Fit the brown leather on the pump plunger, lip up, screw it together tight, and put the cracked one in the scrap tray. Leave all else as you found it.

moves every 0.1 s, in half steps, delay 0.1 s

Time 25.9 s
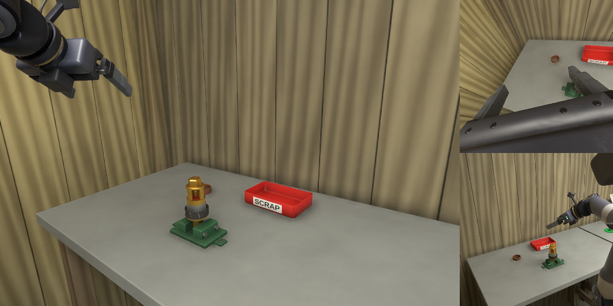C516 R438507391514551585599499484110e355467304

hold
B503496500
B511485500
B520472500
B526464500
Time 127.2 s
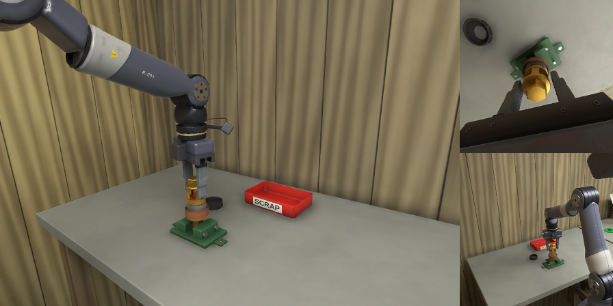C516 R479568406500600500558500418051e428472350

hold
hold
hold
hold
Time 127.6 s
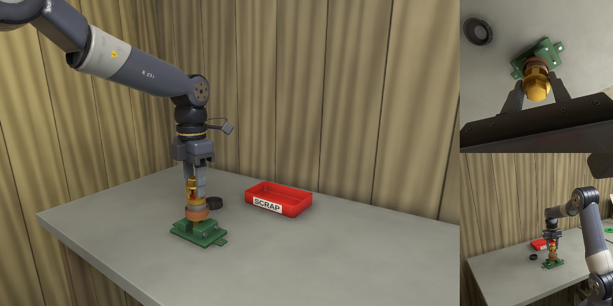C516 R479568406500600500558500418044e428472350

R501500498500508500500
R501500498500546500500
R501500498501588498500
R501500498499608497500
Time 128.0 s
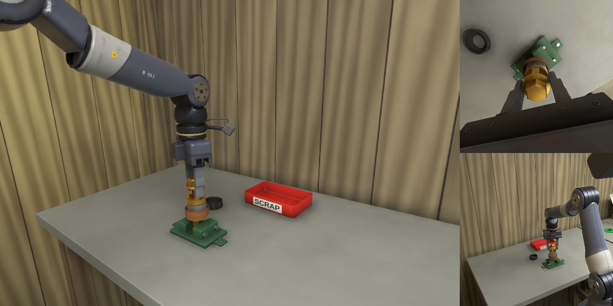C516 R479568406500600500537500407044e428472350

R501500498498612499500
R501500498498612499500
R501500498498612499500
R501500498498612499500
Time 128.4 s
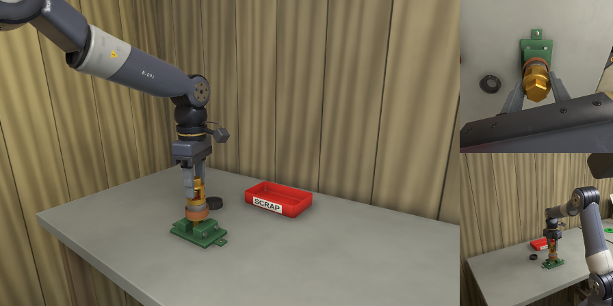C516 R479568406500600501456501410044e428472350

R501500498496612498500
R501500498496612498500
R501500498498612499500
R501500498498612499500
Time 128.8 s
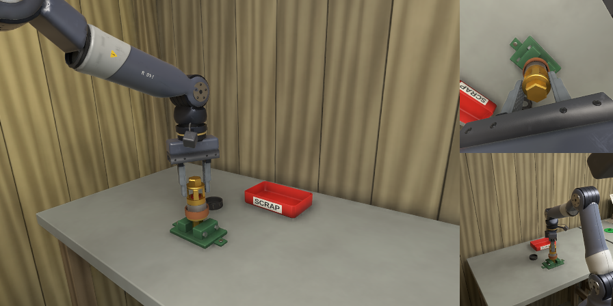C516 R479568406500600500404500472044e427472350

R501500498498612499500
R501500498498612499500
R501500498499612497500
R501500498499612497500
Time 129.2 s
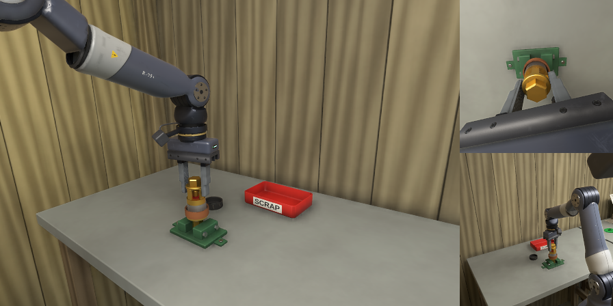C516 R479568406500600500415500552044e428472350

R501500498499612497500
R501500498499614497500
R501500498499612497500
R501500498496612498500
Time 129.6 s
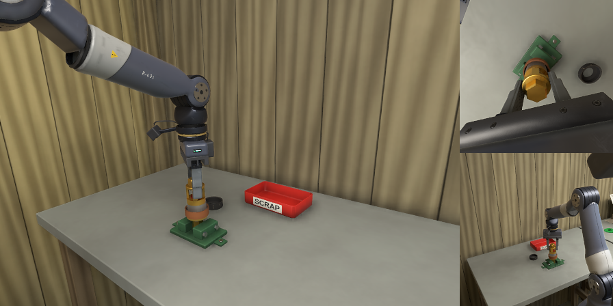C516 R479568406499600501482499598044e428472350

R501500498496610498500
R501500498496602498500
R501498498498590499500
R501498498498586499500
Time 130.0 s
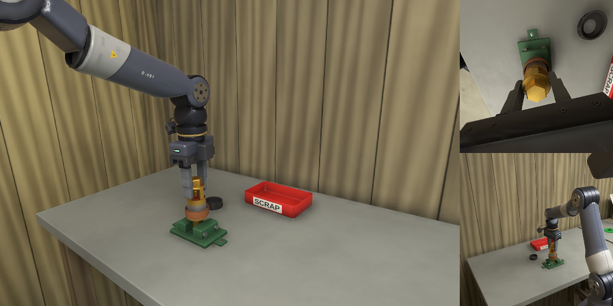C516 R479568406500600501556499583044e427472350

R500500500498584499500
R500500500500478500500
hold
hold
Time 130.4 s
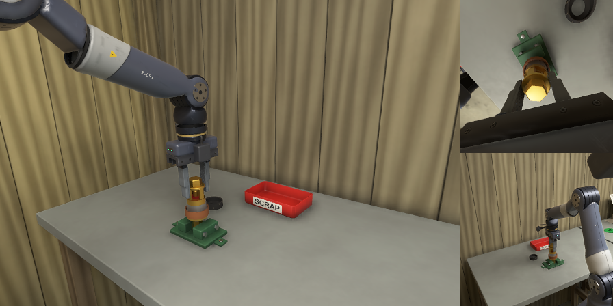C516 R479568406501600500567499574044e427472350

hold
hold
R498498499502524501500
R498498499502546501500
R498498499500548500500
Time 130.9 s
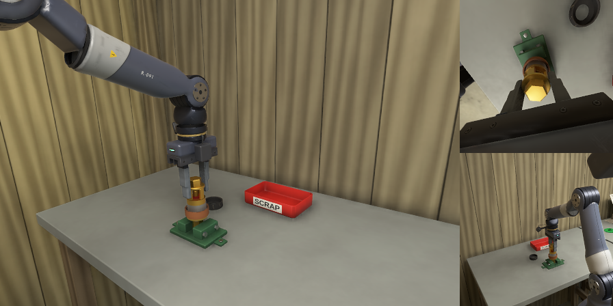C516 R479568406501600501571499571044e427472350

R501498498500542500500
R501500498500526500500
hold
hold
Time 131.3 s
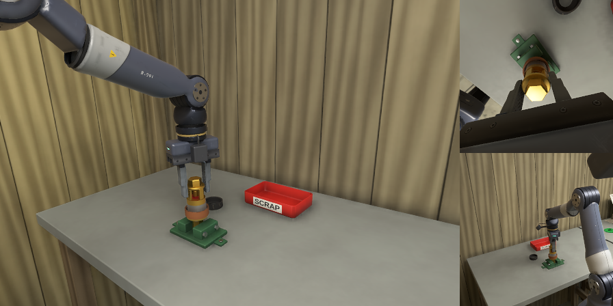C516 R479568406501600501587499549044e427472350

R500500500500502500511
hold
hold
hold
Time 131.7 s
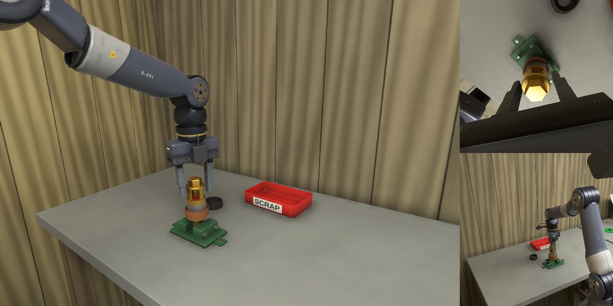C516 R479568406501600501587499549055e427472350

R499496497
R499484497
R500470500
R500460500
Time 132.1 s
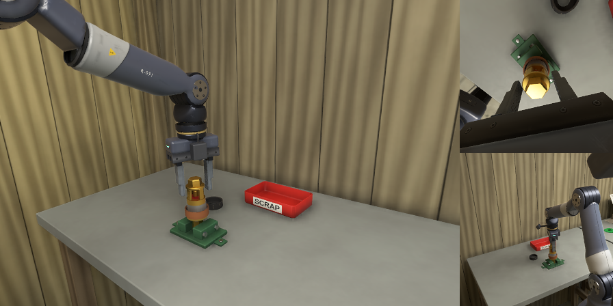C516 R479566406501600501588499548055e427472349

R500454500502500501514
R500450504505498504500
R502458514510498507500
R506474534513496509500
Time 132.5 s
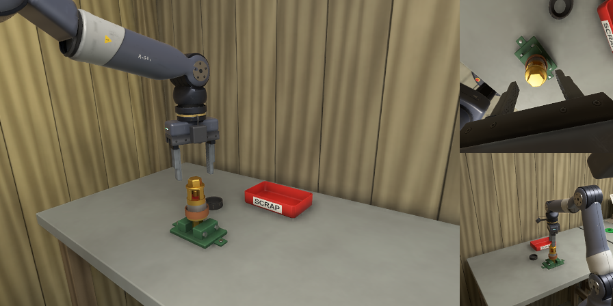C516 R479556407499600503587500549069e425470347

R509490554516494512500
R514506576520494514500
R518514594525492517500
R519520598529490519500
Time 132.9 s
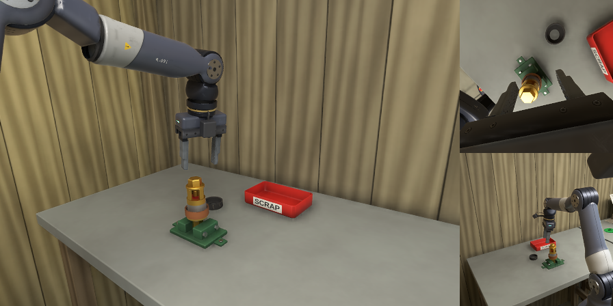C516 R481555420489598516585501553069e430473351

R518526594529492519500
R515538579527492518500
R509550563525492517500
R504560542523494516500
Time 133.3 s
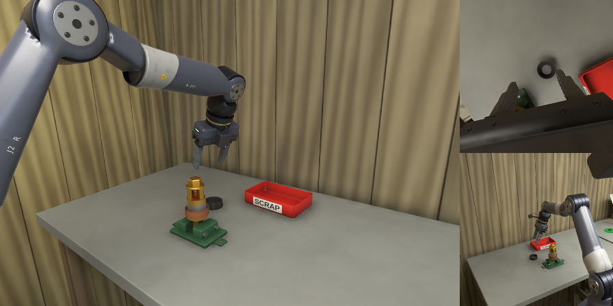C516 R484562439474591533581502559069e441483362

R499568524523494516500
R497570510522494513500
R498566504521494512500
R495554502517494511500
